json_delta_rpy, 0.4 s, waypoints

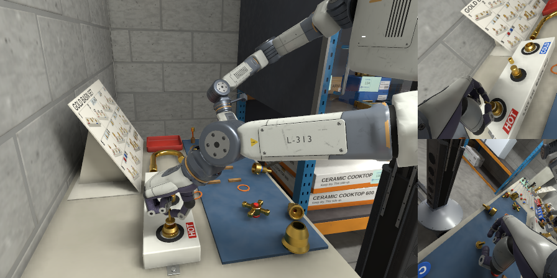R 398 -268 43, 0 0 -100, -26 97 0, 11, tips 17 29 106, 18 65 108, 6 43 74, -10 40 66, -21 39 59. L 660 130 78, 6 -5 -100, -86 50 -8, 0, tips 18 -36 106, 19 -53 108, 7 -44 67, -10 -42 59, -21 -40 54. Base. Camera 680 586 416, -20 -92 -35, -98 21 2

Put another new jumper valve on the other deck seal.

{"right": {"position": {"x": -0.4, "y": 0.2, "z": -19.3}, "grip": 0.04, "thumb": {"thumb_x": 0.0, "thumb_y": 5.0, "thumb_z": 0.0}, "index": {"index_x": 0.0, "index_y": -5.0, "index_z": 0.0}, "middle": {"middle_x": 0.0, "middle_y": 0.1, "middle_z": 0.2}, "ring": {"ring_x": -0.1, "ring_y": 0.0, "ring_z": 0.2}, "little": {"little_x": 0.4, "little_y": 0.0, "little_z": 0.0}}, "left": {"position": {"x": 1.5, "y": -0.1, "z": -0.4}, "rotation": {"roll": -3.4, "pitch": -4.4, "yaw": 0.2}, "thumb": {"thumb_x": 1.3, "thumb_y": -2.2, "thumb_z": -1.1}, "index": {"index_x": 0.6, "index_y": 2.6, "index_z": -1.2}, "middle": {"middle_x": 0.0, "middle_y": 0.6, "middle_z": 1.0}, "ring": {"ring_x": -0.1, "ring_y": 0.3, "ring_z": 0.3}, "little": {"little_x": 0.2, "little_y": -0.5, "little_z": 0.1}}, "base": {"forward": -0.6, "left": 0.0, "turn_left": 0.0}}
